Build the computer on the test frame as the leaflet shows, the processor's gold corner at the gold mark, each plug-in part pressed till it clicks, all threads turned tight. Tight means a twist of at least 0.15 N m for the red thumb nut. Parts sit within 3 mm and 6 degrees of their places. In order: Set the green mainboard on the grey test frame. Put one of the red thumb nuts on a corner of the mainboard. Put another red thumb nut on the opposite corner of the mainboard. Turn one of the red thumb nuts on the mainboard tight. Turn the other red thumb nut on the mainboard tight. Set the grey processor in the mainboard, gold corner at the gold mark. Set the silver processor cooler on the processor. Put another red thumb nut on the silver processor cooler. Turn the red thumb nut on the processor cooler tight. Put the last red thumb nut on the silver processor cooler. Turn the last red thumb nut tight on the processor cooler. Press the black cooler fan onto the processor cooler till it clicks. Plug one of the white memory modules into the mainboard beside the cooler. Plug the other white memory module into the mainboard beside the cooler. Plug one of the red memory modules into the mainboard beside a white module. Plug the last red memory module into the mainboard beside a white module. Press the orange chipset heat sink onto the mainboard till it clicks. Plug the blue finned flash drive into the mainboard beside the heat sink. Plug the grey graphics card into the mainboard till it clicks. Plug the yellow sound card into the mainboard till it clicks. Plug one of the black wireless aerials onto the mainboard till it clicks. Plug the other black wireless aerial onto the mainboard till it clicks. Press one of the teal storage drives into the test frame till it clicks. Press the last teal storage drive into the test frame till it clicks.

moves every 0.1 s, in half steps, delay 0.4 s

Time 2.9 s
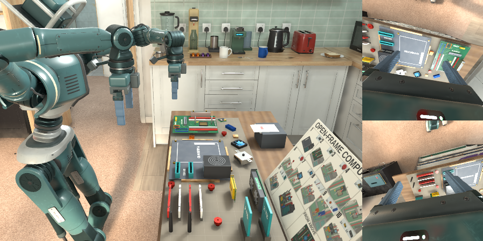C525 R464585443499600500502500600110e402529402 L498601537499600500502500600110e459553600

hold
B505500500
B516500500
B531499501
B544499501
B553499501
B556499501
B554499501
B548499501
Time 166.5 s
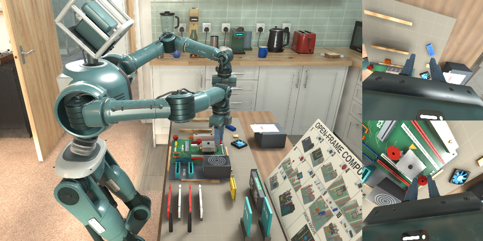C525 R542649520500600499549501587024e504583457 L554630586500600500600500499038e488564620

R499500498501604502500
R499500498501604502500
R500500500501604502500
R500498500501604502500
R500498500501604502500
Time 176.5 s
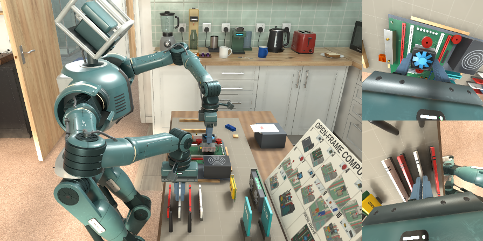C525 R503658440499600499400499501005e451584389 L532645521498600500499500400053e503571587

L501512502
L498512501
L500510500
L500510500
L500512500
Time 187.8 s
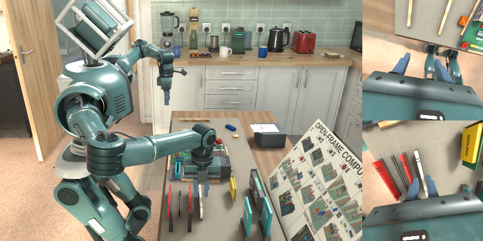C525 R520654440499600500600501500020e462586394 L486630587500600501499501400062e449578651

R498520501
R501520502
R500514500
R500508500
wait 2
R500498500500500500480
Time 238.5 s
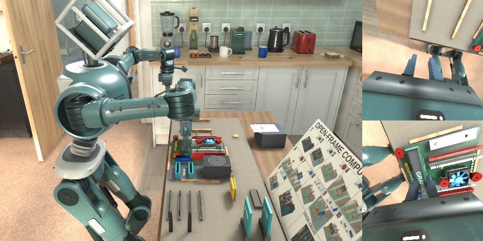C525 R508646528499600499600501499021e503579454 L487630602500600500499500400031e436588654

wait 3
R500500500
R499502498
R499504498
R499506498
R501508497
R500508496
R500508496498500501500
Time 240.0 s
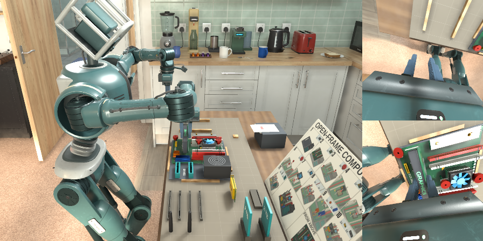C525 R508647528500600500600500499021e503580453 L487630602500600500499500400031e436588654

R499522498
R500526500
R500528500
R502532499
R501536497
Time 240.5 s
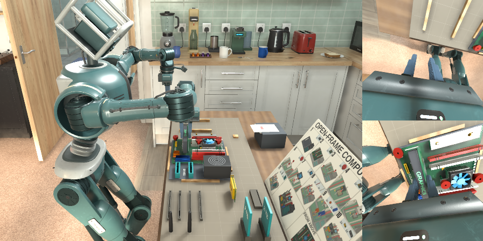C525 R508648528500600499600500499021e503581454 L486630602500600500499500400031e436588654

R501536497
R499540498
R503500501
R502500499
hold
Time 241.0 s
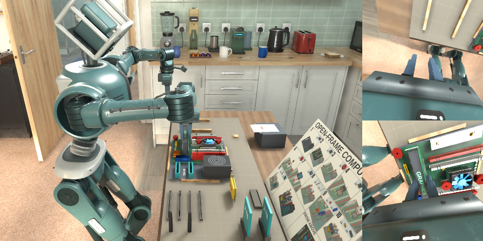C525 R508649528500600499600500499021e504581454 L486630602500600500499500400031e436588654

hold
hold
hold
R500498500 L500502500
R500496500
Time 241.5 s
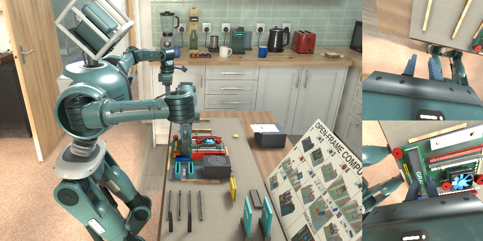C525 R508649528499600499600501499021e504582454 L487630602500600500499500400031e436589655

hold
hold
R500496500500500500510
R500496500500500500508
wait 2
R501488497
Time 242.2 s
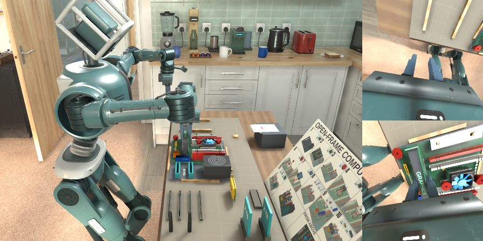C525 R508649528499600499600501499021e504581454 L487630602500600500499500400031e436589654

R501462497
R513450474
R535454435
R551468406
R558482393
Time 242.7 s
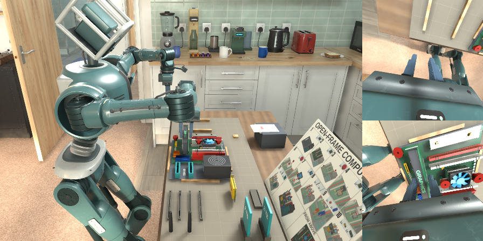C525 R508646527499600499600501499029e503581454 L487630602500600500499500400031e436589654

R560494392500500500497
R560498392500500500497
R560500392
R560500392e468502442
R557500396
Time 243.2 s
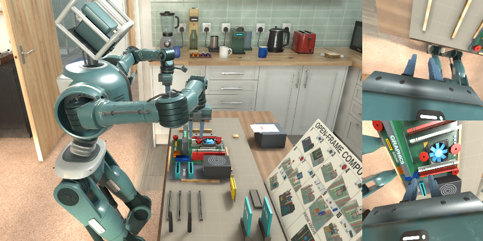C525 R520637506499600499600501499029e499577437 L487630602500600500499500400031e436589654

R556498401
R550502409
R543508420499500498500
R538514432
R531520444
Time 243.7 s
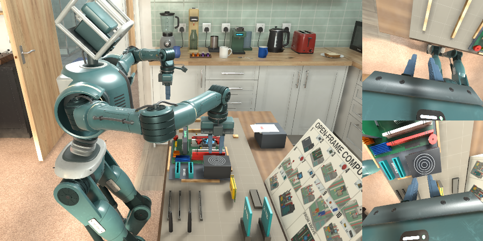C525 R536637477499600500600501499026e490579419 L487630602500600500499500400031e436588655

R524528460
R513532474
R507528487
R504522495
R502512499
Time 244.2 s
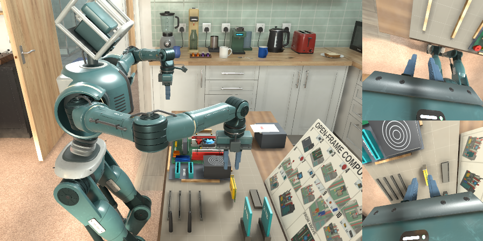C525 R546640457499600500600501499026e486582413 L487630602500600500499500400031e436588655

hold
R498502501
hold
hold
hold
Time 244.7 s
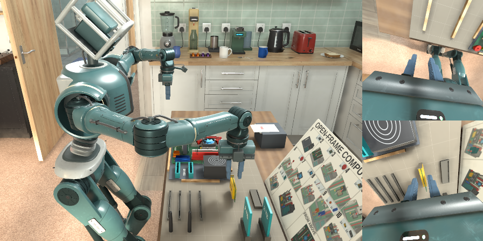C525 R548646454499600499600501499026e486585413 L487630602500600500499500400031e436588655

R501512502
R501526502500498500500
R500536500
R500538500
R500530500
R500518500
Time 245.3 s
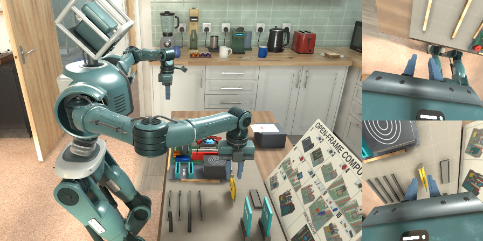C525 R548647455499600499600501499026e486586413 L487630602500600500499500400031e436588654

hold
hold
R500500500500500500474
hold
hold
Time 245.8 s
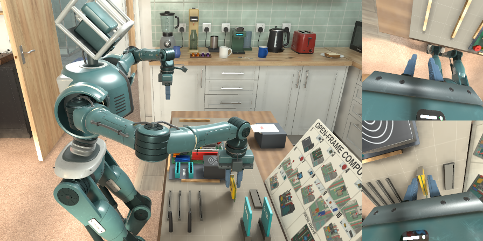C525 R548655455499600499600501500026e487589413 L487630602500600500499500400031e436588655

hold
hold
hold
hold
hold
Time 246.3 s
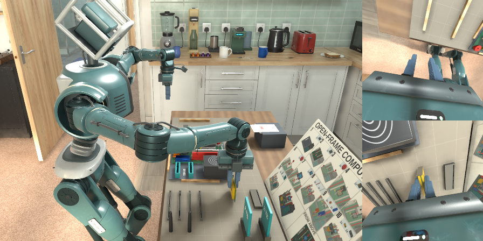C525 R548656455499600499600501500011e487589413 L487630602500600500499500400031e436588655

R498474501
R497448506e497470499
R484422525
R470412549
R452428572
R443456588
R437474598
R436484601
